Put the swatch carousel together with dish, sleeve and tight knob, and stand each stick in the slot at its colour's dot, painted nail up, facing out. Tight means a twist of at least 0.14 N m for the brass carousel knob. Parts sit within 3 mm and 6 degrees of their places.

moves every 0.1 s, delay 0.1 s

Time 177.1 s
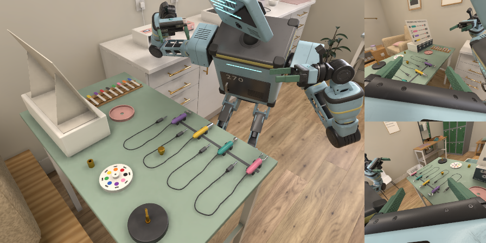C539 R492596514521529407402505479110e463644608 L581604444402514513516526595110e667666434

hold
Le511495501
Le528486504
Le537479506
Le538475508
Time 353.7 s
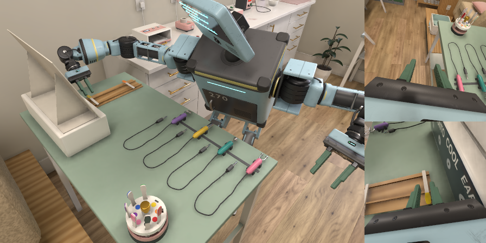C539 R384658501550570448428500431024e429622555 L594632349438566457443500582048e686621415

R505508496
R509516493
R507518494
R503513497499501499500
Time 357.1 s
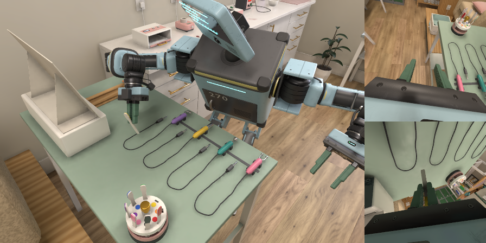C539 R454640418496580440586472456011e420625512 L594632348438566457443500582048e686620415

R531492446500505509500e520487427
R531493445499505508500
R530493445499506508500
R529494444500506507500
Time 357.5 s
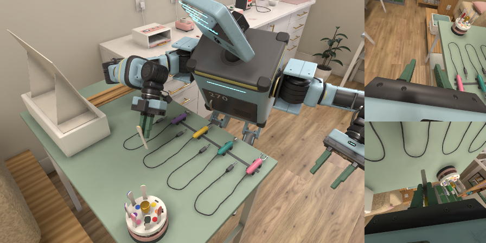C539 R467637395481579441586485452011e429620479 L594632348438566457443500582048e686620415

R528495444500506507500
R527495444499505508500
R524495445499505507500
R514499452499504505500
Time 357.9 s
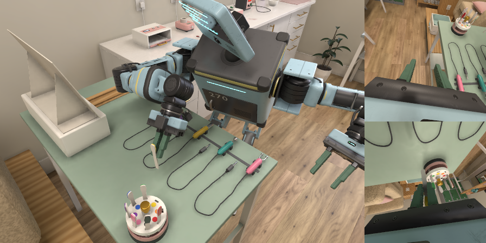C539 R479635371467576444583494444011e448614455 L594632348438566457443500582048e686620415

R503503459499503504500
R492507467
R486511475500500500500
R488514485
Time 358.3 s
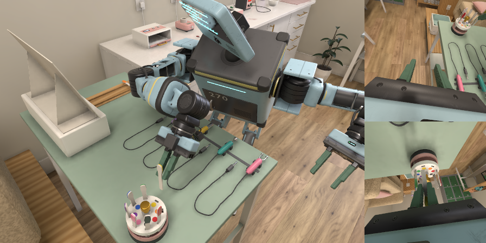C539 R483635353459573445580499440011e464612445 L594632348438566457443500582048e686620415

R494513494
R498508499
hold
hold
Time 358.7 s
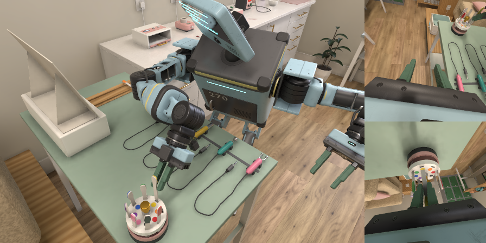C539 R480640349460573445580499440011e464614444 L594632349438566457443500582048e686620415

hold
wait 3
R499504500500501500500
R499508500500502500500
R499509500
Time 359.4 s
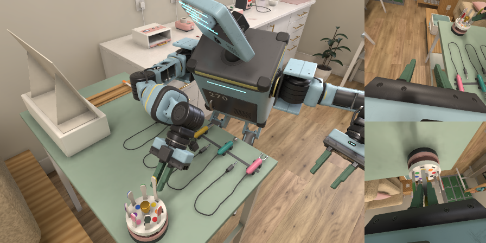C539 R479641349460574446580499440011e464614444 L594632349438566457443500582048e686620415

R500507500
R500505500
R500504500500500500500
hold
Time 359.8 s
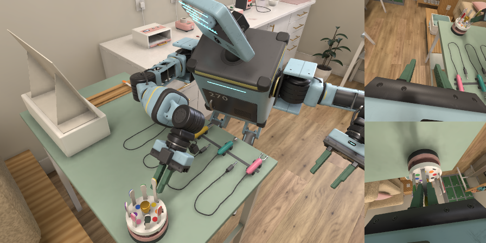C539 R479643349459573445579499439011e464616444 L594631349438566457443500582048e686620415

hold
R499503499
hold
R500502498
R501502499
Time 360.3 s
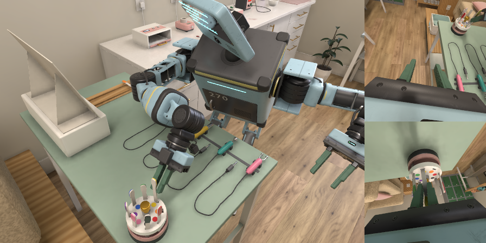C539 R479643349459573445579499439011e464616444 L594632349438566457443500582048e686620415

R501503500
R501503501
R501503502
R500503502
